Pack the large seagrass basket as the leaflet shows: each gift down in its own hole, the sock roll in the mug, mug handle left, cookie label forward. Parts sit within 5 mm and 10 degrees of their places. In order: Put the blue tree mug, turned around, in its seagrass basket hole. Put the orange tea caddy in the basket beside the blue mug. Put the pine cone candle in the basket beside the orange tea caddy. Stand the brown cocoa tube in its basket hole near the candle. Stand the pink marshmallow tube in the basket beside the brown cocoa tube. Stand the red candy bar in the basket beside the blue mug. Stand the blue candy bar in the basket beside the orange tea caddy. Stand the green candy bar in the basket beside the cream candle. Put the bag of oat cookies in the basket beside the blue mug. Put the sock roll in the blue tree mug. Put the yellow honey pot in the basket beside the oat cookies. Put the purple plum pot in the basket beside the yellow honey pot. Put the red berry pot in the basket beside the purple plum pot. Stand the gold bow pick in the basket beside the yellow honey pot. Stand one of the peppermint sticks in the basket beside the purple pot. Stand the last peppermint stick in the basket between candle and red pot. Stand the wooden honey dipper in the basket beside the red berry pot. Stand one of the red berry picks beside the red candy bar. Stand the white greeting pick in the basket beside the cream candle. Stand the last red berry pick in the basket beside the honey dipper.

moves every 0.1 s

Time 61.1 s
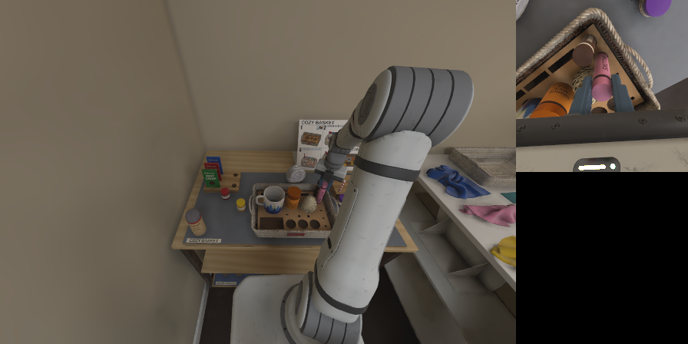C545 R573643372500600500585500447024e550524306

R499515500
R499513500
R500510500
R500506500
R500503499500499500510
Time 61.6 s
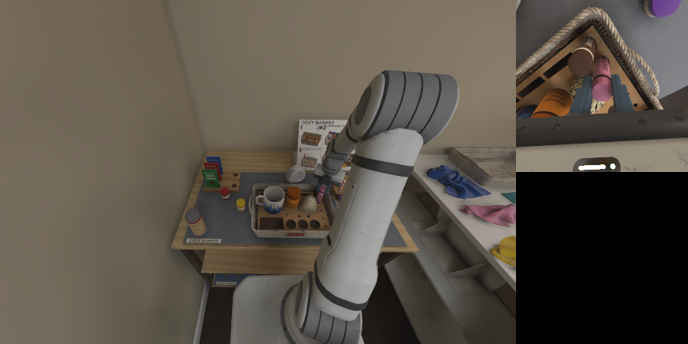C545 R573650372500600500585500447024e551526310

R500501499
hold
hold
hold
hold
